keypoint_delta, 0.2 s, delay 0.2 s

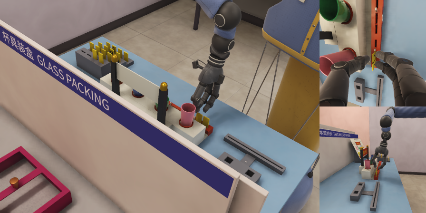R 202 843 985, -18 97 -19, 67 26 70, 13, tips 0 -19 177, 15 17 179, -15 17 178. Base. Camera 942, 4 65 76, 100 -6 0

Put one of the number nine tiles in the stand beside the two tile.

R446480560504503504504502504t500499500i500500500m500500500 B500500500
